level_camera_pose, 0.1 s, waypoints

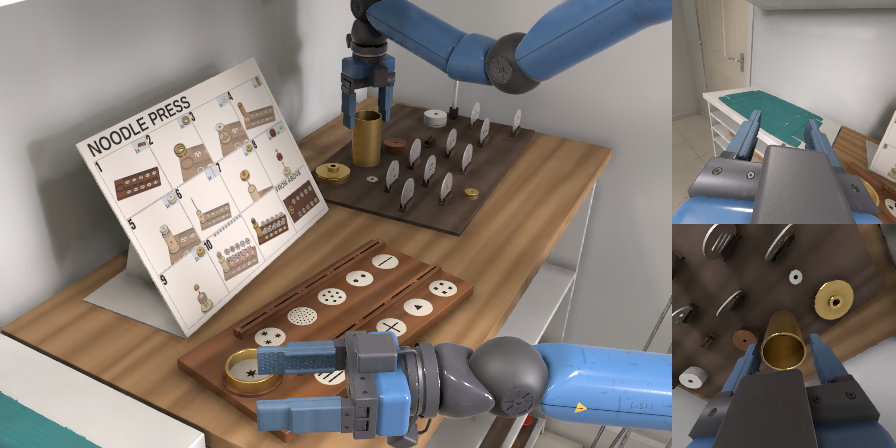R 69 566 1398, 0 100 0, -86 0 -51, 71. L -54 479 525, -100 0 -8, -8 0 100, 63. Base. Camera 670, 1 50 86, 100 -1 0
R517642600500600500414500449071 L487620381400500492492500600063 B500500500

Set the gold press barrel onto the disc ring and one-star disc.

R517645600500600501413500451071 B501500500
